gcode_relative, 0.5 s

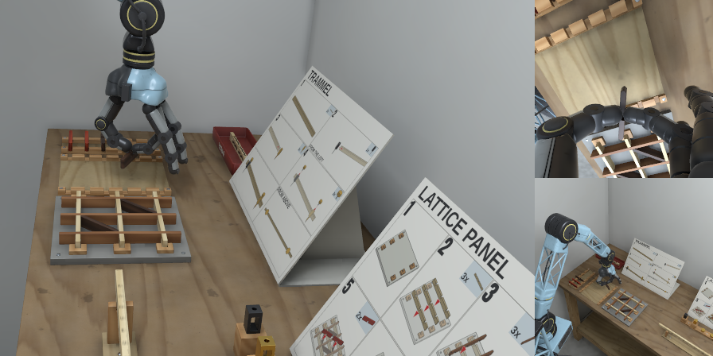R 594 -148 66, -2 2 -100, 76 -65 -3, 0, tips 0 -14 159, 30 95 176, 0 9 160, -30 95 176. Camera 115 -1386 569, 51 78 -38, 86 -50 11

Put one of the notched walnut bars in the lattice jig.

G91 G1 X-29.2 Y-118.5 Z-0.1 A-0.5 B-0.5 C-11.9 S0.0
